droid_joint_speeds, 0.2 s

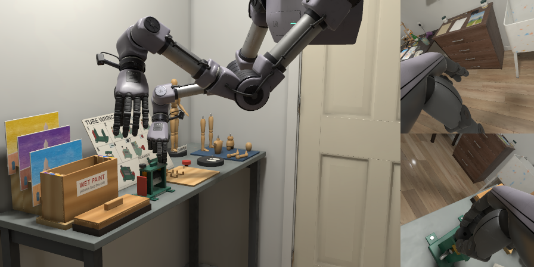R joints -3 37 81 75 -75 -85, 359 -426 126, -1 -1 -100, 31 95 -1, 19, tips 15 28 124, 22 62 126, 5 62 125, -11 40 60, -27 37 55. L joints 34 -12 91 131 108 -113, 597 198 373, 12 -2 -99, -13 -99 0, 96, tips 15 12 123, 26 -105 124, 5 -106 125, -16 -106 122, -40 -102 103. Torso joints 686. Base. Camera 760 1426 601, -28 -94 -20, -96 28 0

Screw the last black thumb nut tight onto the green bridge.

[-0.81, 0.08, 0.76, -0.60, 1.61, 2.31, 0.97, 0.000, 0.000, 0.000, 0.000, 0.000, 0.000, 0.000, 0.000, 0.000, 0.000, 0.003, -0.005, 0.000, 0.000, -0.006, 0.00, 0.00, 0.00, 0.00, 0.00, 0.00, 0.00, 0.000, 0.000, 0.000, 0.000, 0.000, 0.000, 0.000, 0.000, 0.000, 0.000, 0.000, 0.000, 0.000, 0.000, 0.000, 0.000, 0.000, 0.000, 0.00]
